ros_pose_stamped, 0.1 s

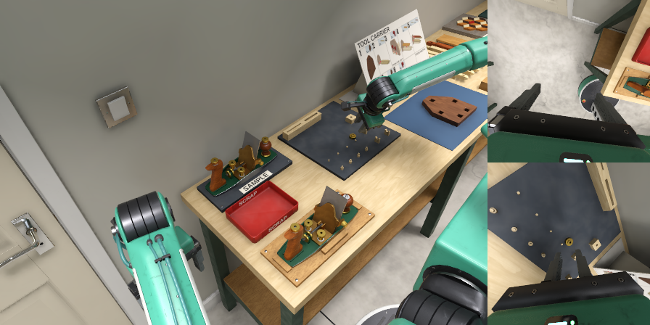R 565 -304 104, 37 -24 -90, 79 -43 44, 27. L 463 527 260, 0 0 -100, 0 -100 0, 110. Base. Camera 90 627 894, 56 -46 -69, -69 -72 -9
right_pose: {position: {x: 0.5649, y: -0.3036, z: 0.1038}, orientation: {x: 0.841, y: 0.492, z: 0.100, w: 0.200}}
right_gripper: {position: 0.0271}
left_pose: {position: {x: 0.4629, y: 0.5274, z: 0.2602}, orientation: {x: 1.000, y: 0.000, z: -0.001, w: 0.001}}
left_gripper: {position: 0.1100}
base: {forward: 0.0000, left: 0.0000, turn_left: 0.000}

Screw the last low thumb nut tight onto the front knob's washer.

right_pose: {position: {x: 0.5655, y: -0.3045, z: 0.0956}, orientation: {x: 0.897, y: 0.349, z: 0.156, w: 0.221}}
right_gripper: {position: 0.0380}
left_pose: {position: {x: 0.4631, y: 0.5273, z: 0.2600}, orientation: {x: 1.000, y: 0.000, z: -0.001, w: 0.000}}
base: {forward: -0.0001, left: -0.0001, turn_left: 0.000}
